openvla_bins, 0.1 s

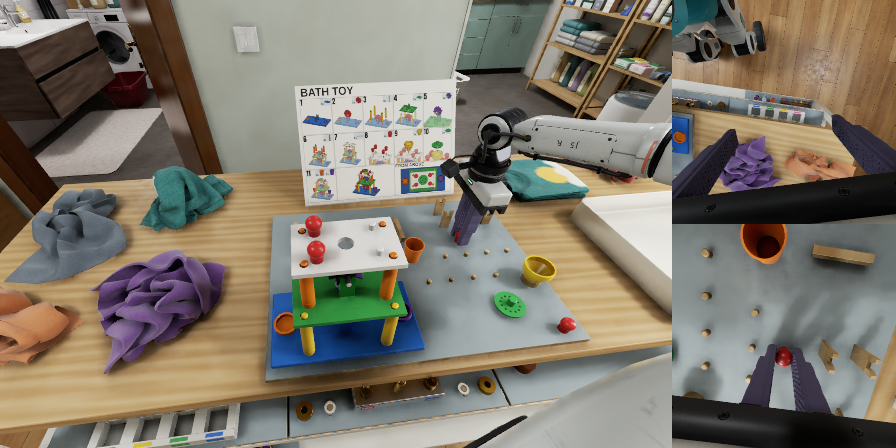R 286 26 688, 0 73 68, -12 -68 73, 21. L -407 108 127, 0 73 68, -91 28 -30, 128. Base. Head -24 43. Camera 520, 0 -73 -68

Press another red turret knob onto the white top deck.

125 120 118 128 128 128 0 128 128 128 128 128 128 255 128 128 128 128 128
